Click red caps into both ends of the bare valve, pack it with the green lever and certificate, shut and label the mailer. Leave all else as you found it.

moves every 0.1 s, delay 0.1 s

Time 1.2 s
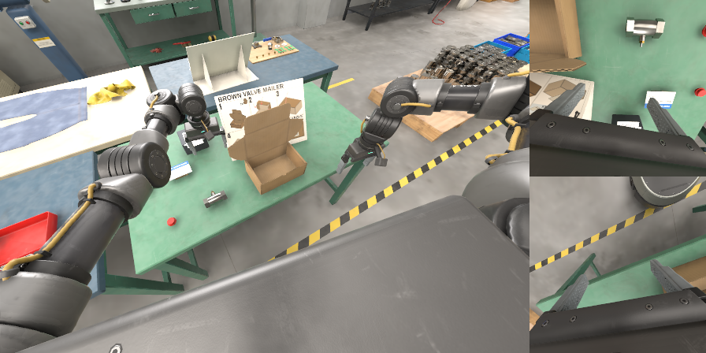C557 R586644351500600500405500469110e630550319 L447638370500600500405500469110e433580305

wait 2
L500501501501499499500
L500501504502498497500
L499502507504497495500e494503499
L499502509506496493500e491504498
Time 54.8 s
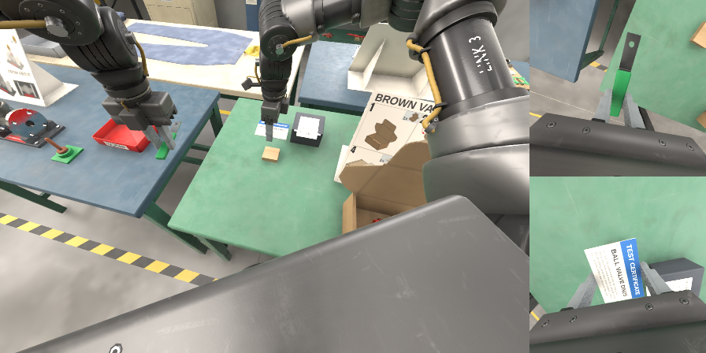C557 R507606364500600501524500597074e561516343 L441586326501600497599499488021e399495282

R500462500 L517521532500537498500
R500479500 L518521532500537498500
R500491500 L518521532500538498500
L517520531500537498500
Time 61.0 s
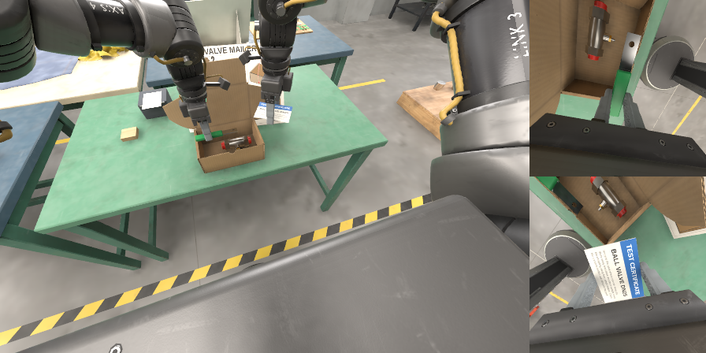C557 R507592364500600500524500597074e561505338 L456604354502600493531493405021e429514302

hold
hold
L500499500
hold
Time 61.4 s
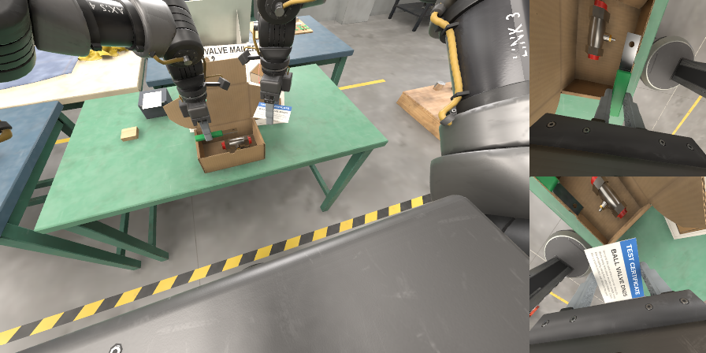C557 R507592364500600500524500597074e561506338 L456604354502600493531493405021e429514302

hold
hold
L501506502
L503514504500501500500
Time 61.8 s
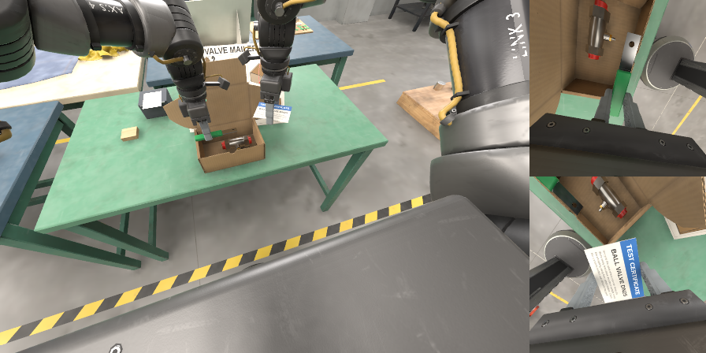C557 R507592364500600500524500597074e561506338 L456605354502600493531493405021e430514302

L504526505e502524509
L503537504501501500500
L502546503e497537511
L501548501e498539510
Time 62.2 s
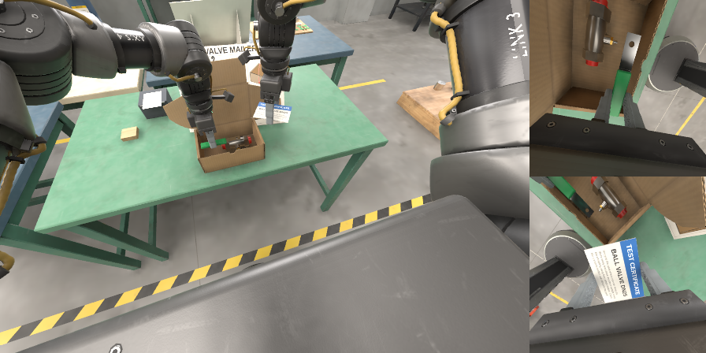C557 R507592364500600500524500597074e561505338 L457617355502600493529493405021e430522305

L500546500e499538508
L500540500e500534506
L500528500e500523503
L500518499e501516501
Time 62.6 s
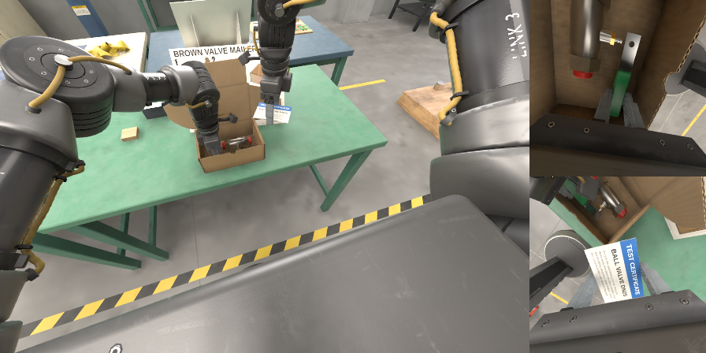C557 R507592364500600500524500597074e561506338 L458637356502600493529493405021e430541309

L500509499500501500500e499508501
L500502500500501500510e499503501
L500500500500500500507
hold
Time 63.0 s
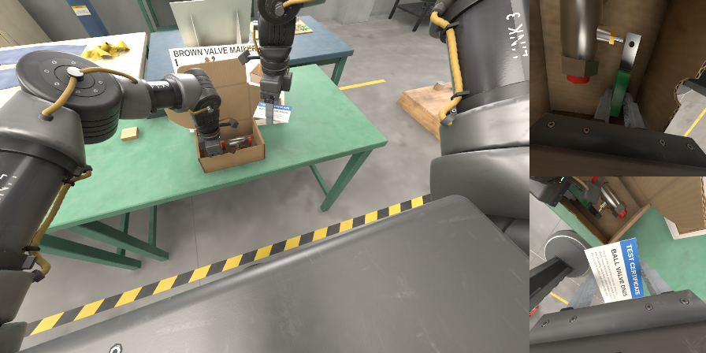C557 R507592364500600500524500597074e561506338 L458639356502600494529493404029e430543309

L500500500
hold
hold
L500492499
L500483500
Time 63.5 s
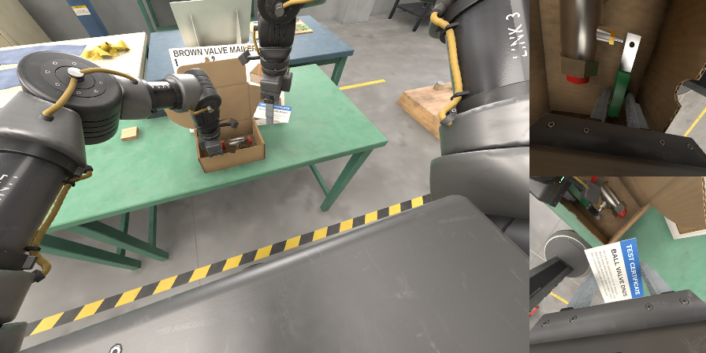C557 R507592364500600500524500597074e561506338 L458639356502600493529493404028e430542309

R498501500500499500500 L500469500
R494504500500497500500 L499459499
R483511502500493501500 L496455494
R472518504500488501500 L492458487
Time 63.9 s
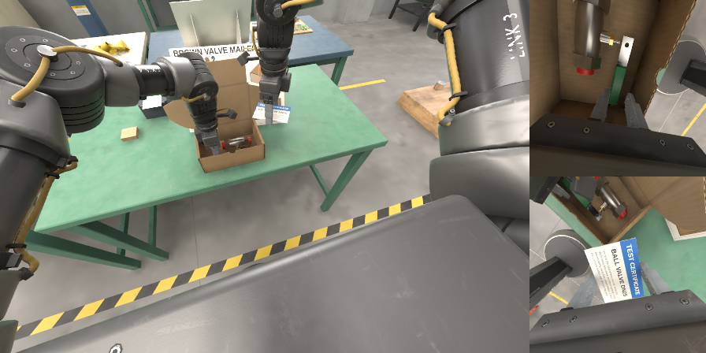C557 R505593365500600500521500598074e558507339 L457625355502600494529494404028e427531307

R460526508500483501500 L483466475500500500500
R452529511500479501500 L475477465
R449530513501478500500 L469489459
R452528514501479500500 L468500459
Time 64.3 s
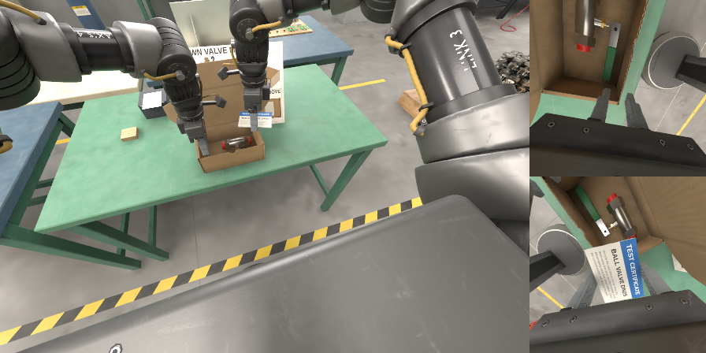C557 R488604368499600499495501600074e537516340 L449612344502600495529494404028e409520300

R463527513501483500500 L474509467
R474524510501487500500 L482512478
R487518506501493500500 L492509489
R496511503501497500500e492513501 L498505496499500500500
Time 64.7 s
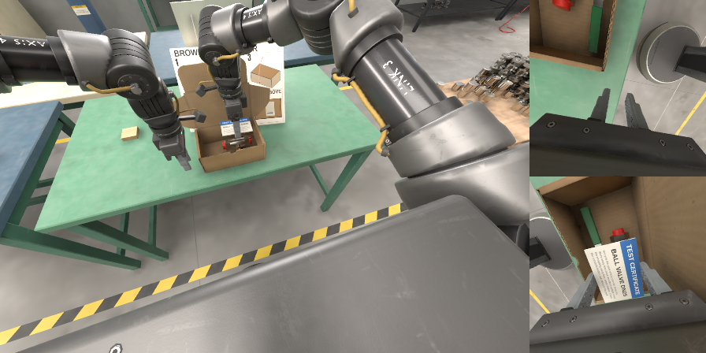C557 R475614373500600500474500596074e524524338 L440615332502600494529494404028e399521296

R500504502
hold
hold
hold
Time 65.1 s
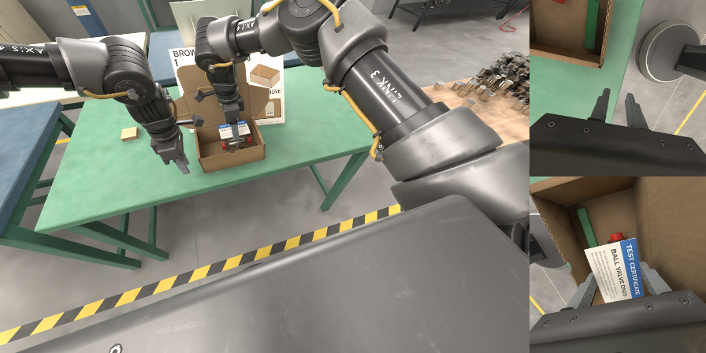C557 R473617374500600500471500596074e522527338 L439616331502600494529493404028e397522296

hold
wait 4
L501500500
hold
hold
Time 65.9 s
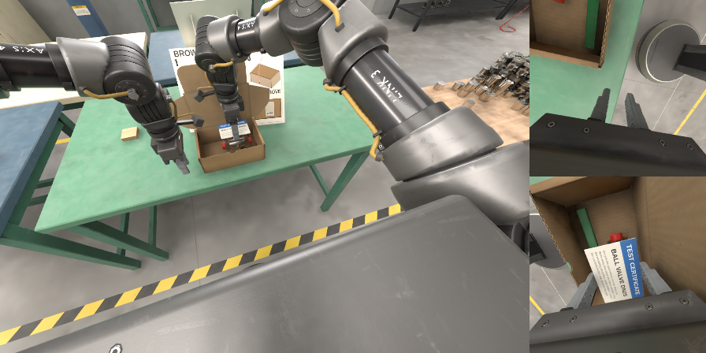C557 R473617374500600500471500596074e522527338 L439616331502600494529493404028e397522296

hold
R500507499
R500516500
R500526500
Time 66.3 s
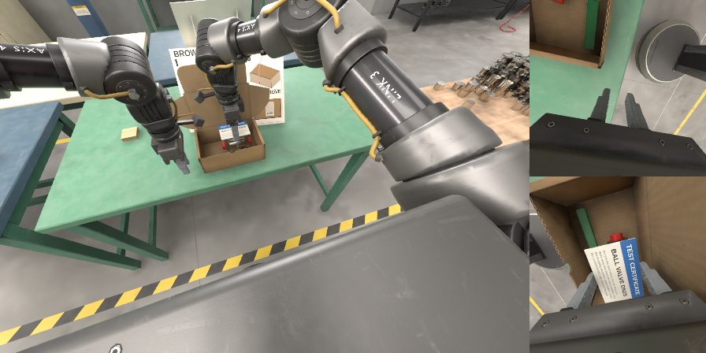C557 R473619374500600500471500596074e522528338 L439616331502600494529493404028e397522296

R500530500
R500525500
R500517500
R500508500 L500499500
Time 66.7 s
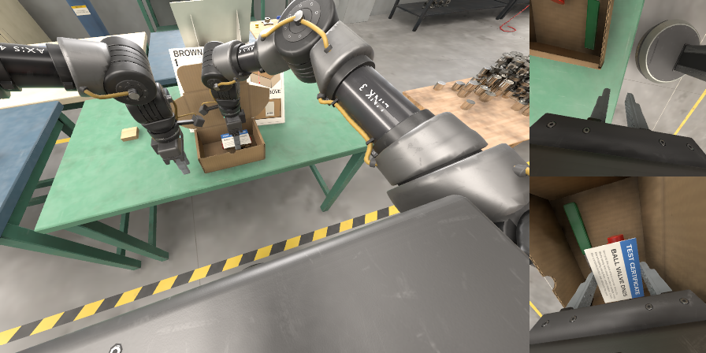C557 R473630374500600500471500596074e521535339 L439616331502600493529493404028e397522296

R500503500500500500509
hold
hold
hold
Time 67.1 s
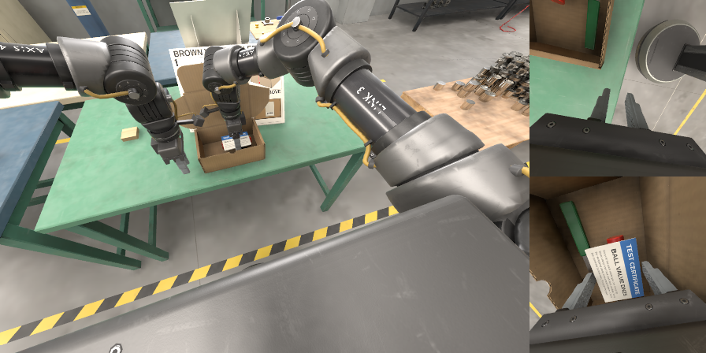C557 R473632374500600500471500596083e520537340 L439616332502600494529493404028e397522296

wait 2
R500492500 L496494505500500499497
R501483500 L491487512501500497497
R502470500 L484478522503499494500
R505460499500500502497 L479470530504499492500
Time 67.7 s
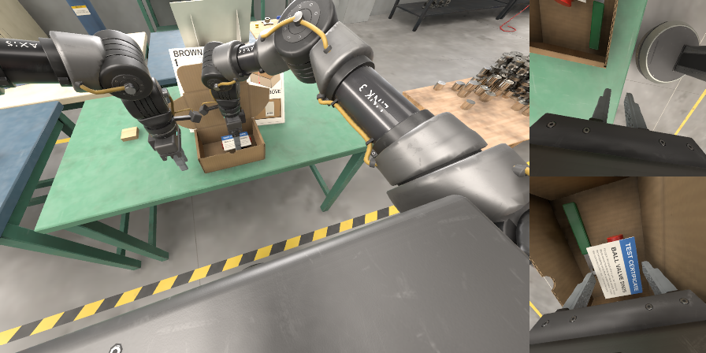C557 R473627374500600500471500596083e521532339 L437613335505600494529493404025e395520294

R514455501501500505500 L476463536505500491500
R526457503502500507500 L475462538505500490500
R537460505501500510497 L476462539505500490500
R543461508500500511500 L475463540505499491500
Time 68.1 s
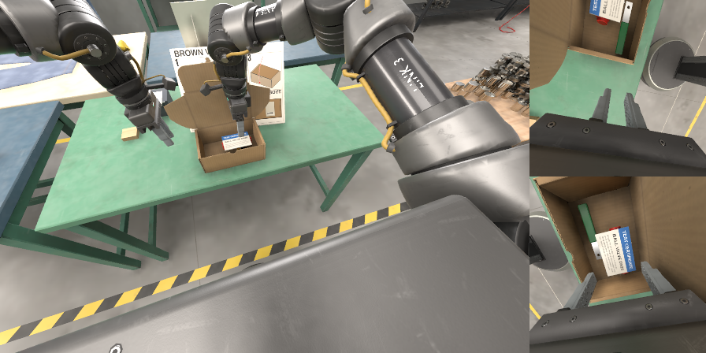C557 R481609375492600503471495596077e542518342 L427597351519598501528495404025e393515291

R542463514499500511497 L476468541506499491500
R538463521498499510500 L478474541506499491500
R533466529496499509497 L484487535504500493500
R529469536495499509500 L492500527503500495500
